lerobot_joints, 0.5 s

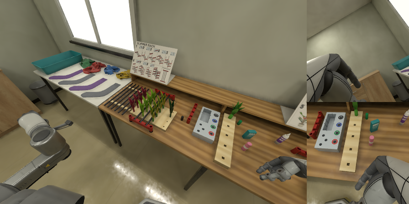R joints 32 112 -67 126 -74 33 -120, 350 -349 224, -25 65 -71, 70 -39 -60, 14, tips 15 29 134, 16 72 136, 7 47 80, -11 44 71. L joints -29 50 1 130 -38 -89 98, 353 637 261, 34 64 -68, -15 -68 -72, 14, tips 15 -29 134, 17 -72 135, 7 -47 80, -11 -44 71. Torso joints 750. Base. Camera 133 19 714, 71 16 -69, 22 -98 0
{"right_j1.pos": 32.5, "right_j2.pos": 111.9, "right_j3.pos": -67.1, "right_j4.pos": 126.3, "right_j5.pos": -74.4, "right_j6.pos": 32.6, "right_j7.pos": -119.8, "right_grip.pos": 13, "right_thumb_x.pos": 15.1, "right_thumb_y.pos": 29.4, "right_thumb_z.pos": 133.9, "right_index_x.pos": 16.5, "right_index_y.pos": 72.1, "right_index_z.pos": 135.5, "right_middle_x.pos": 6.7, "right_middle_y.pos": 46.9, "right_middle_z.pos": 80.2, "right_ring_x.pos": -10.7, "right_ring_y.pos": 43.7, "right_ring_z.pos": 71.2, "left_j1.pos": -29.1, "left_j2.pos": 49.7, "left_j3.pos": 1.3, "left_j4.pos": 129.8, "left_j5.pos": -38.4, "left_j6.pos": -88.7, "left_j7.pos": 97.6, "left_grip.pos": 14, "left_thumb_x.pos": 15.0, "left_thumb_y.pos": -28.8, "left_thumb_z.pos": 133.8, "left_index_x.pos": 16.7, "left_index_y.pos": -72.2, "left_index_z.pos": 135.2, "left_middle_x.pos": 6.7, "left_middle_y.pos": -46.5, "left_middle_z.pos": 80.1, "left_ring_x.pos": -10.6, "left_ring_y.pos": -43.7, "left_ring_z.pos": 70.9, "t1.pos": 750.0, "forward.pos": 0.0, "left.pos": 0.0, "turn_left.pos": 0.0}

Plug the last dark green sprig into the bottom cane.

{"right_j1.pos": 32.4, "right_j2.pos": 112.0, "right_j3.pos": -67.2, "right_j4.pos": 126.4, "right_j5.pos": -74.3, "right_j6.pos": 32.4, "right_j7.pos": -120.0, "right_grip.pos": 14, "right_thumb_x.pos": 15.5, "right_thumb_y.pos": 29.3, "right_thumb_z.pos": 134.0, "right_index_x.pos": 17.0, "right_index_y.pos": 72.5, "right_index_z.pos": 135.5, "right_middle_x.pos": 6.6, "right_middle_y.pos": 47.0, "right_middle_z.pos": 80.4, "right_ring_x.pos": -10.7, "right_ring_y.pos": 43.7, "right_ring_z.pos": 71.3, "left_j1.pos": -29.2, "left_j2.pos": 49.7, "left_j3.pos": 1.2, "left_j4.pos": 129.8, "left_j5.pos": -38.4, "left_j6.pos": -88.8, "left_j7.pos": 97.6, "left_grip.pos": 14, "left_thumb_x.pos": 15.2, "left_thumb_y.pos": -28.7, "left_thumb_z.pos": 133.8, "left_index_x.pos": 17.0, "left_index_y.pos": -72.0, "left_index_z.pos": 135.3, "left_middle_x.pos": 6.6, "left_middle_y.pos": -46.7, "left_middle_z.pos": 80.3, "left_ring_x.pos": -10.6, "left_ring_y.pos": -43.0, "left_ring_z.pos": 70.5, "t1.pos": 750.0, "forward.pos": 44.6, "left.pos": 119.6, "turn_left.pos": 2.8}
